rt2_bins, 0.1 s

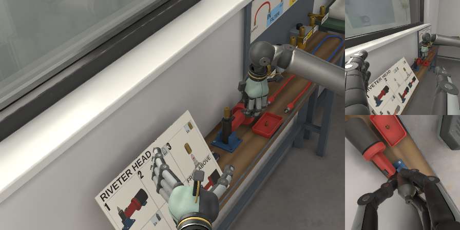R 520 -257 182, 16 -9 -98, -70 69 -17, 23, tips 0 -16 144, 23 4 145, 0 24 147, -23 2 144. L 464 334 484, 41 -91 -7, -90 -39 -21, 126, tips 0 76 145, 23 -74 147, 0 -74 147, -23 -74 147. Base. Camera 190 906 1127, 37 -69 -62, -91 -42 -8

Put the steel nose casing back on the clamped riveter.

0 138 128 133 129 132 138 238 128 128 128 128 128 128 128 128 128 128 128 128 128 128 128 128 128 128 0 128 128 128 128 128 128 128 128 128 128 128 128 128 128 128
